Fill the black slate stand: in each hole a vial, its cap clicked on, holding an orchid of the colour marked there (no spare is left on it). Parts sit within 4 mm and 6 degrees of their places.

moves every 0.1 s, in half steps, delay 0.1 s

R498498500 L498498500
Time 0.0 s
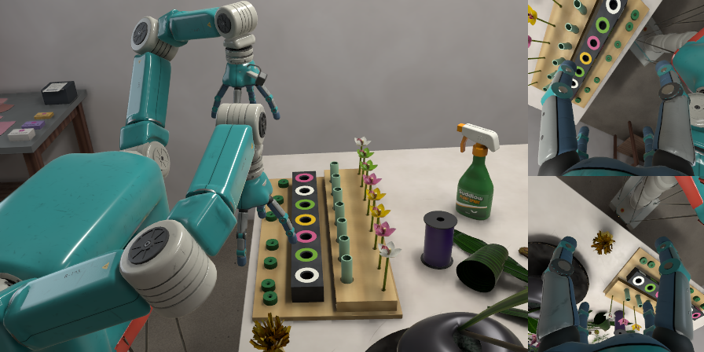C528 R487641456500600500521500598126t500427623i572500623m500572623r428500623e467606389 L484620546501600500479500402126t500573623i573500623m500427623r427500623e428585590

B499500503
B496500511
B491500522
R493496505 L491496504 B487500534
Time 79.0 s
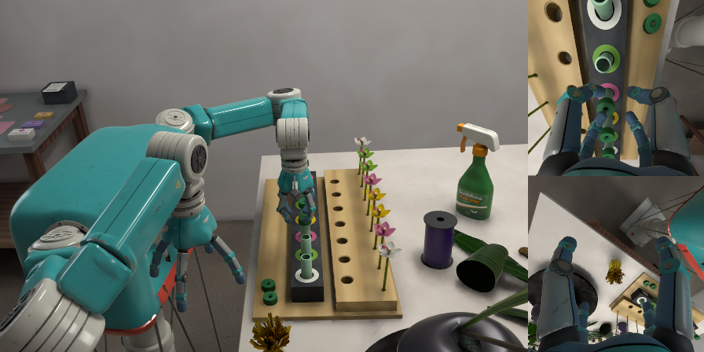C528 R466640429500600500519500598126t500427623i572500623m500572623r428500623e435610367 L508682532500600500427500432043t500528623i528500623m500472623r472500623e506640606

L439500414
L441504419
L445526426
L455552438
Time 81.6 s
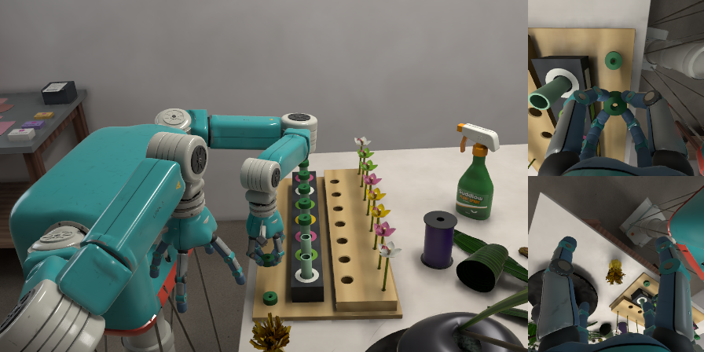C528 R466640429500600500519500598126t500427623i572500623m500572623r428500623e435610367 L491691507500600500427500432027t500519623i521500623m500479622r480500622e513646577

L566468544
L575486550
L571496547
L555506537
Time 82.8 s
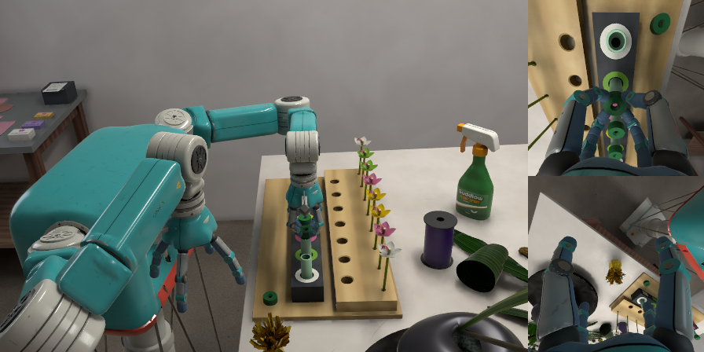C528 R466640429500600500519500598126t500427623i572500623m500572623r428500623e435610367 L513686522500600500427500432026t500518622i520500622m500479622r481500622e510642594

L498526500t500477486i467500478
L498528500
L498530502m500532479
L497530503
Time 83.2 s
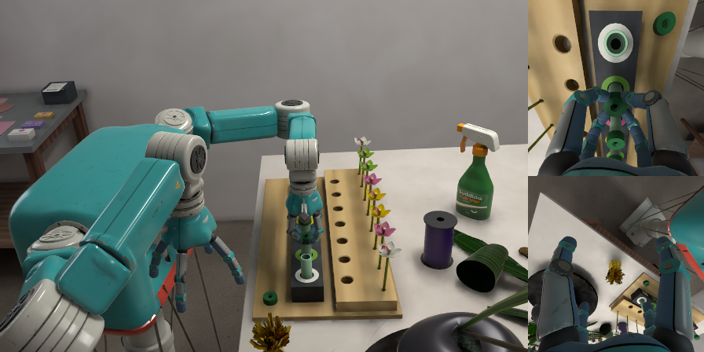C528 R466640429501600500519500598126t500427623i572500623m500572623r428500623e435610367 L513690521501600500427500432025t500518622i520500622m500479621r481500622e510645594

L499528504
L501528504502500502500
hold
L499526504t500482490i474500485m500525486r526500485
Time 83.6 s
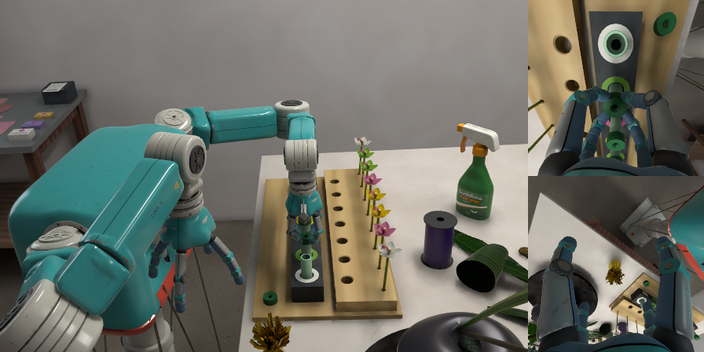C528 R465640429501600500519500598126t500427623i572500623m500572623r428500623e435610367 L513690521501600499427500432025t500518622i520500622m500479621r481500622e510645594

L499512504t500494497i490500496m500510496r510500496
L499500504t500501500i501500500m500500501r500500501
L500498502t500502500i502500500m500498500r499500500
L498496502t500503500i503500500m500497500r498500500
Lt500504500i503500500m500497500r497500500
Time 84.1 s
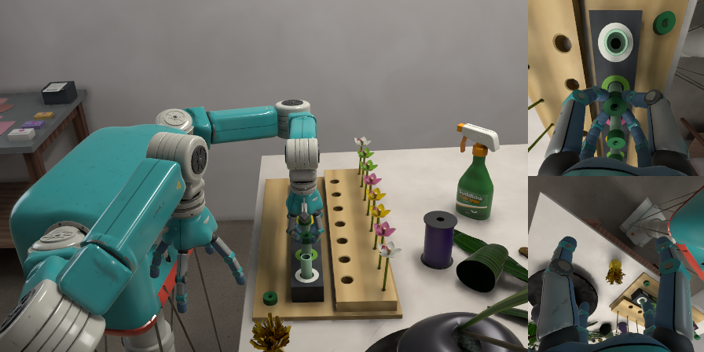C528 R466641429500600500519500598126t500427623i572500623m500572623r428500623e435610367 L513689522500600500427500432029t500520622i522500622m500477622r479500623e510645594

L498490502t500507500i506500500m500494500r493500500
L498474500m500495501
L494460492t500504501i503500501m500498501
L471464467m500499501r498500501
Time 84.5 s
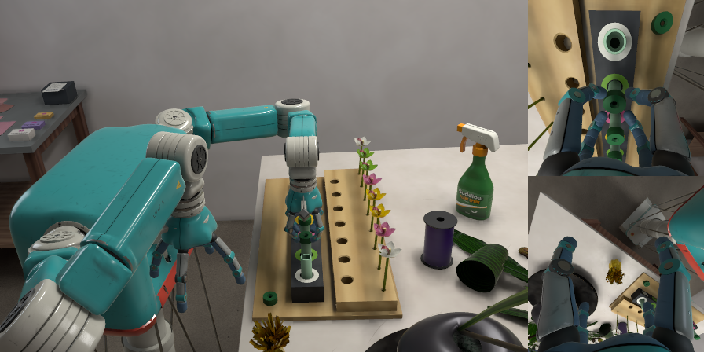C528 R466640429500600500519500598126t500427623i572500623m500572623r428500623e435610367 L513687522500600500427500432041t500527622i527500622m500473622r474500622e510643594

L446478439
L432490421
L428500418
L433520423
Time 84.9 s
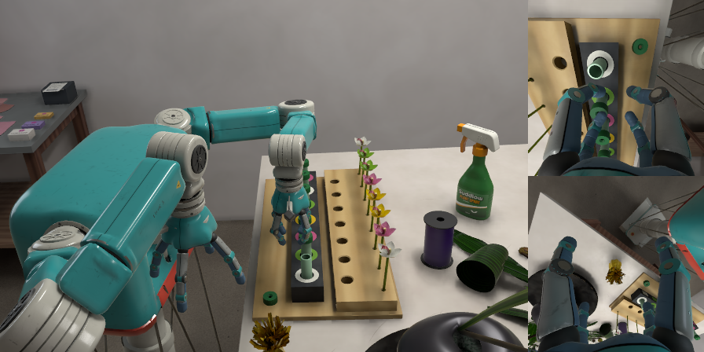C528 R466640429500600500519500598126t500427623i572500623m500572623r428500623e435610367 L503682510500600500427500432043t500528623i528500623m500472623r472500623e513641581

L441544433
L462572459
L484590482
L495582497
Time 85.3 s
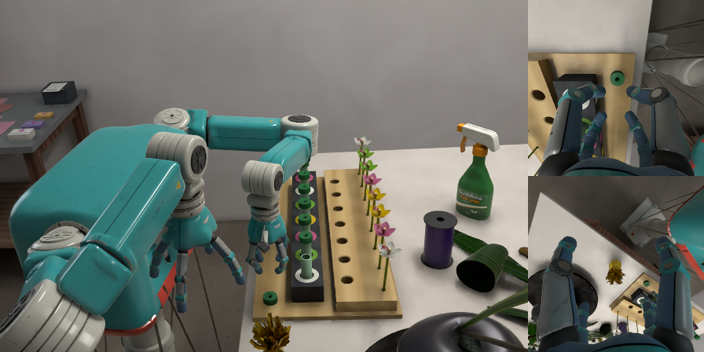C528 R466640429500600500519500598126t500427623i572500623m500572623r428500623e435610367 L491692496500600500427500432043t500528623i528500623m500471623r472500623e513646565

L498560502
L498532500
hold
hold
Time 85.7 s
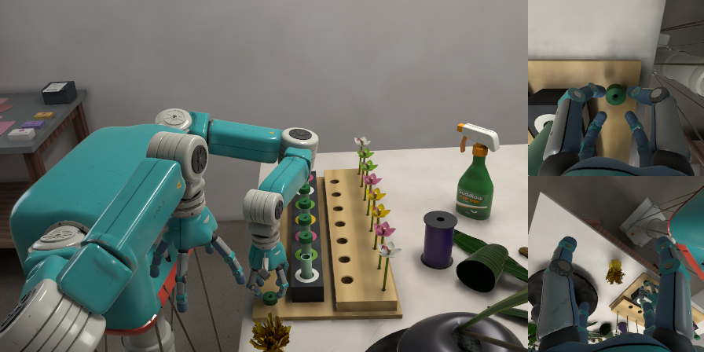C528 R466640429500600500519500598126t500427623i572500623m500572623r428500623e435610367 L491706495500600500427500432043t500528623i528500623m500471623r472500623e512654565

hold
hold
L500516502t500495500i495500500m500504500r505500500
L500534502t500494500i494500500m500505500
L498524502t500494500i494500500m500505500r506500500
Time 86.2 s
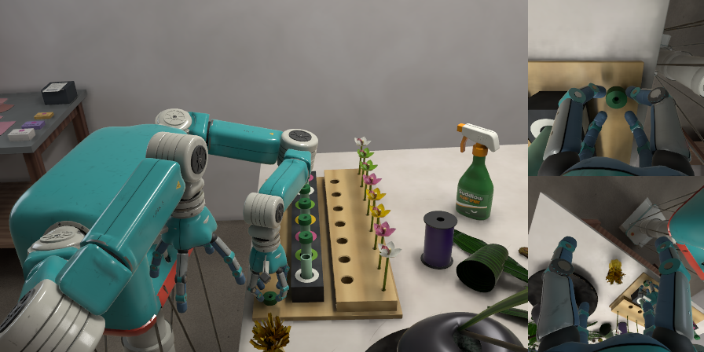C528 R466640429500600500519500598126t500427623i572500623m500572623r428500623e435610367 L491709495500600500427500432040t500526623i526500623m500473623r474500623e511655566

L498506500t500494500i494500500m500505500r506500500
Lt500494500i494500500m500505500r506500500
L498492502t500498500i499500500m500505500r501500500
L500468502t500496498i493500497m500507497r507500497
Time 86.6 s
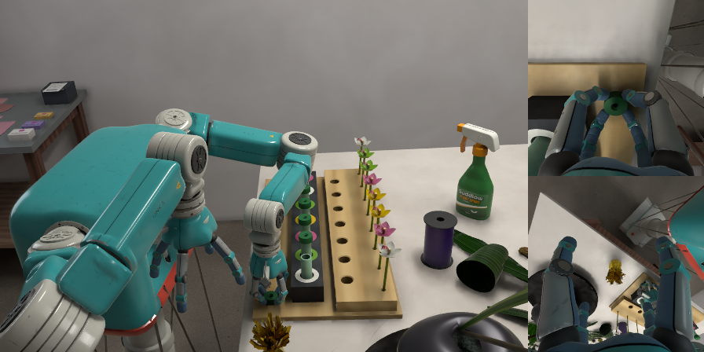C528 R466640429500600500519500598126t500427623i572500623m500572623r428500623e435610367 L491711495500600500427500432030t500520624i522500624m500477624r478500624e511657566

L500438500t500491495i486500493m500513494r513500493
L500412500t500487494i482500491m500517492r518500491
L502400502t500488494
L523404509
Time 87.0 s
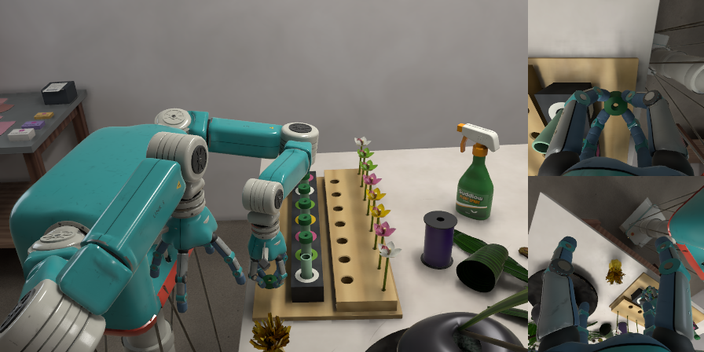C528 R466640429500600500519500598126t500427623i572500623m500572623r428500623e435610367 L491696495500600500427500432027t500519623i520500623m500479623r480500623e512650565

L547418517
L570450524
L584480529
L572500527
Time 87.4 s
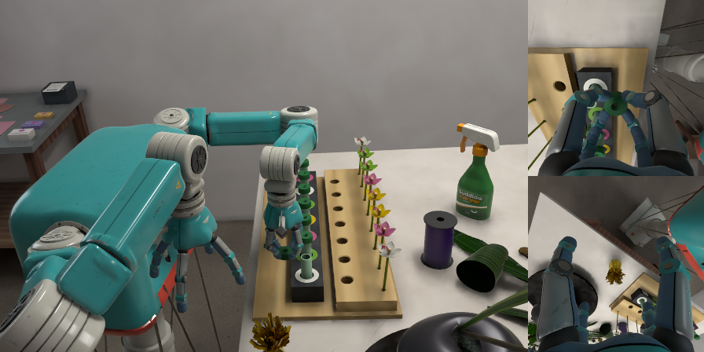C528 R466640429500600500519500598126t500427623i572500623m500572623r428500623e435610367 L503682500500600500427500432027t500519623i520500623m500479623r480500623e513640570

L547510517
L523508507
L505502503
hold
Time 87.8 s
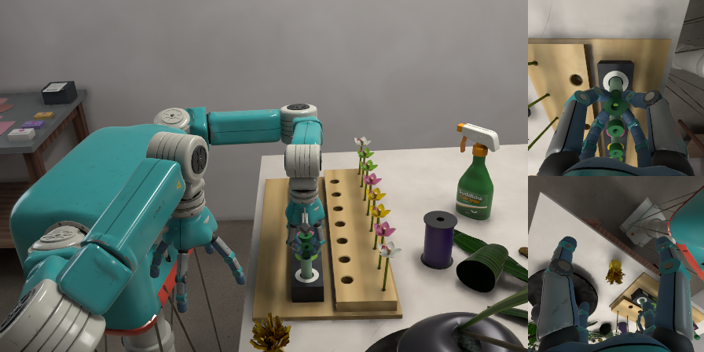C528 R466640429500600500519500598126t500427623i572500623m500572623r428500623e435610367 L513684503500600500427500432027t500519623i520500623m500479623r480500623e513640575

hold
L497510497t500487493i480500489m500520490r520500490
L497520497t500479488i470500481m500530482r530500482
L497524497t500476485i466500477m500533477r533500477
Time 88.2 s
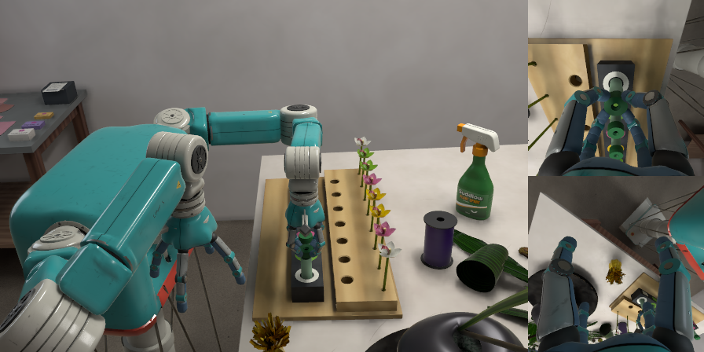C528 R466640429500600500519500598126t500427623i572500623m500572623r428500623e435610367 L513686503500600500427500432027t500519623i520500623m500479623r480500623e513641575

L496526499r533500477
L498528502
L498532502r533500478
L500532502
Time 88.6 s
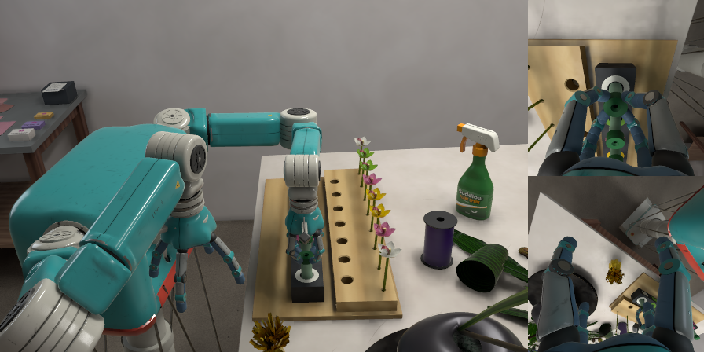C528 R466640429500600500519500598126t500427623i572500623m500572623r428500623e435610367 L512690502501600499427500432026t500518622i519500622m500479622r480500622e513643575

L500530502
hold
hold
L500512502t500482490i473500485m500526486r526500485
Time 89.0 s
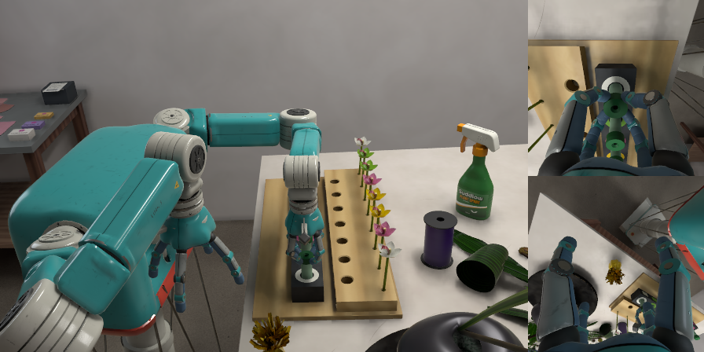C528 R466640429501600500519500598126t500427623i572500623m500572623r428500623e435610367 L512690502501600499427500432026t500518622i519500622m500479621r480500622e513644575

L500498502t500494497i490500496m500510496r510500496
L500498502t500501500i501500500m500499500r499500500
L498498502t500502500i502500500m500498500r498500500
L498496502t500503500i502500500m500497500r498500500
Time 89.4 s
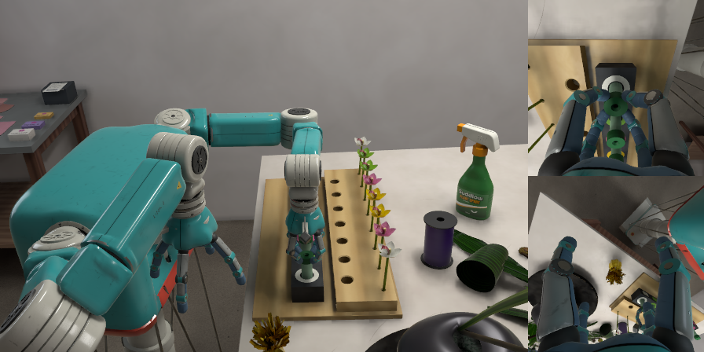C528 R466641429500600500519500598126t500427623i572500623m500572623r428500623e435610367 L513689502500600500427500432029t500520622i521500623m500478622r478500622e513643575

L498492502t500503500i503500500m500497500r497500500
L498478502t500513500i514500500m500487500r487500500
L498460500t500516501i517500500m500485501r484500501
L500436500m500488501
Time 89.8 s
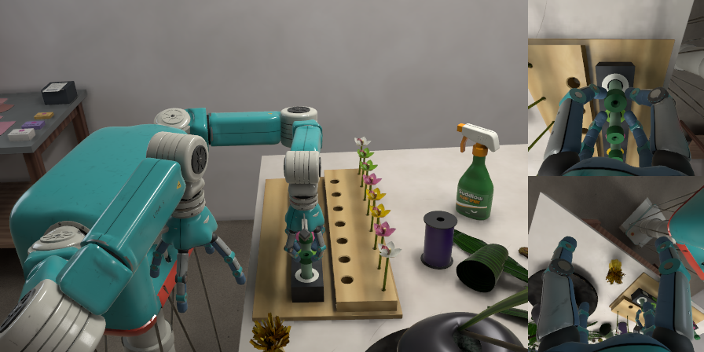C528 R466640429500600500519500598126t500427623i572500623m500572623r428500623e435610367 L512686502500600500427500432045t500529623i529500623m500470622r471500623e513642575

L504420499i507500500r493500500e498434498
L533432491e497436485
L564454480502500502500t500501500
L584478474
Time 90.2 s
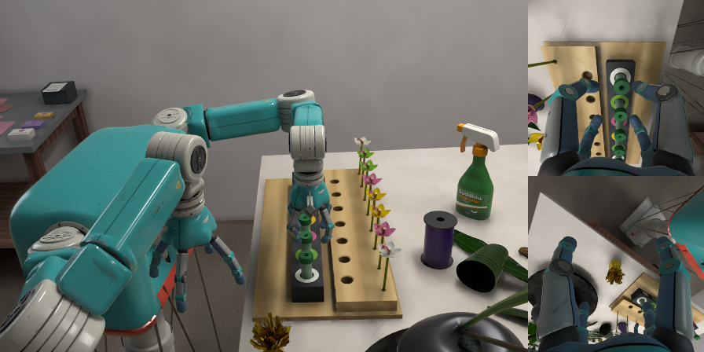C528 R466640429500600500519500598126t500427623i572500623m500572623r428500623e435610367 L518672501500600501427500432063t500538623i538500623m500462623r462500623e513631573

L591492471503502503500
L593496470503502503500
L591498471
L578498475502500500500
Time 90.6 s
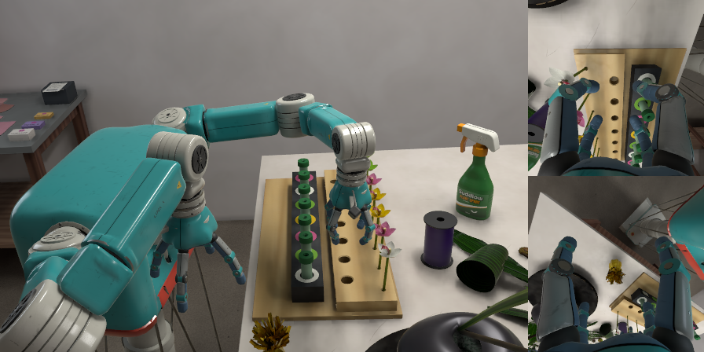C528 R466640429500600500519500598126t500427623i572500623m500572623r428500623e435610367 L538671495497600503426500432064t500539623i538500623m500462623r461500623e512629562

L566498480
L557500482502498500500
L542504485
L531508489502500500500
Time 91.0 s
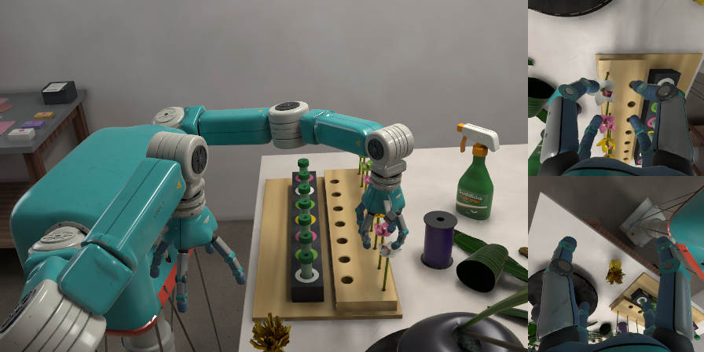C528 R466640429500600500519500598126t500427623i572500623m500572623r428500623e435610367 L552671491495600505427500432064t500539623i538500623m500462623r461500623e508627544

L522508495
hold
hold
hold
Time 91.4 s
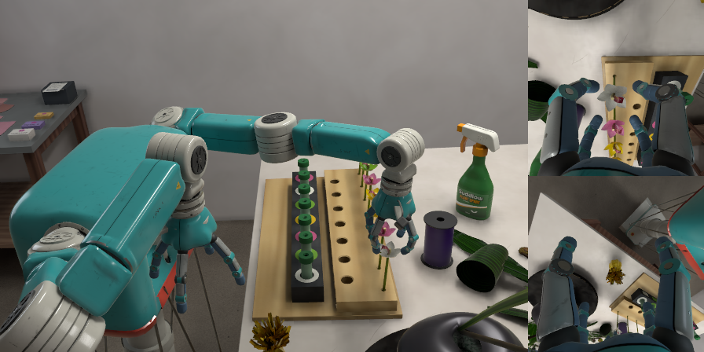C528 R466640429500600500519500598126t500427623i572500623m500572623r428500623e435610367 L555673489495600506427500432064t500539623i538500623m500462623r461500623e500628530

hold
L500530502t500496500i496500500m500504500r504500500
L499562504t500495500i495500500m500505500r505500500
L500566508t500495500m500505500
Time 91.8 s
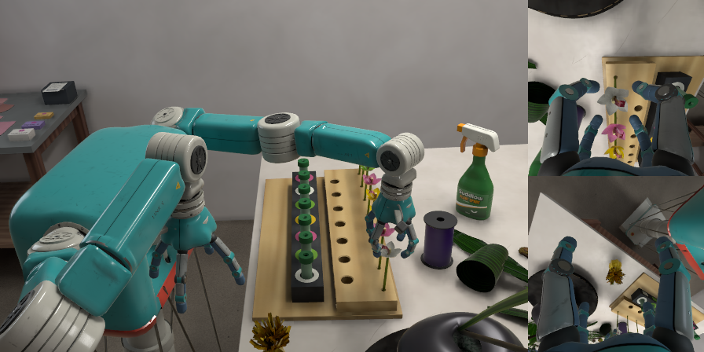C528 R466640429500600500519500598126t500427623i572500623m500572623r428500623e435610367 L556677490495600506427501432060t500537623i537500623m500463623r463500623e502629532

L499546506t500495500i495500500m500505500r505500500
L496526501t500495500i495500500m500505500r505500500
L496510501t500495500i495500500m500505500r505500500
Lt500495500i495500500m500505500r505500500
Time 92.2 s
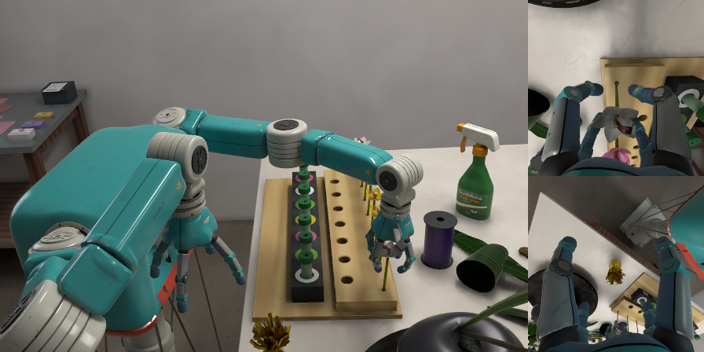C528 R466640429500600500519500598126t500427623i572500623m500572623r428500623e435610367 L556687490495600506427500432048t500531623i531500623m500469623r469500623e506635537

Lt500495500i495500500m500505500r505500500
Lt500495500i495500500m500505500r505500500
Lt500495500i495500500m500505500r505500500
L498496500t500495500i495500500m500505500r505500500
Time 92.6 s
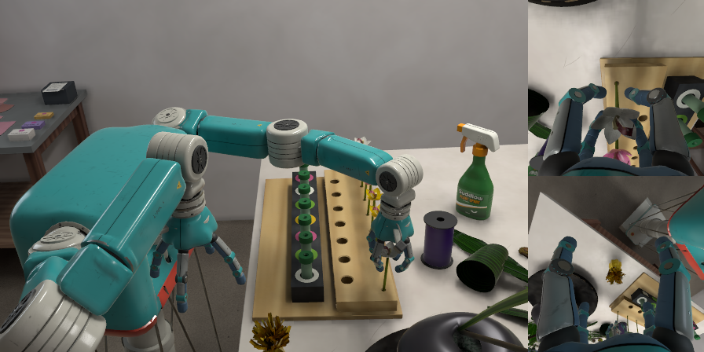C528 R466640429500600500519500598126t500427623i572500623m500572623r428500623e435610367 L556687491495600506427500432037t500524623i526500623m500474623r474500623e506636538

Lt500495500i495500500m500505500r505500500
Lt500495500i495500500m500505500r505500500
Lt500495500i495500500m500505500r505500500
Lt500495500i495500500m500505500r505500500
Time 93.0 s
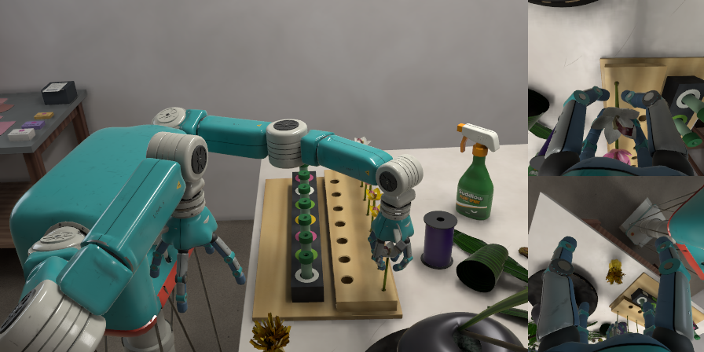C528 R466640429500600500519500598126t500427623i572500623m500572623r428500623e435610367 L556687490495600506427500432025t500518623i520500623m500480623r480500623e506635538

Lt500495500i495500500m500505500r505500500
Lt500495500i495500500m500505500r505500500
Lt500495500i495500500m500505500r505500500
Lt500495500i495500500m500506500r505500500
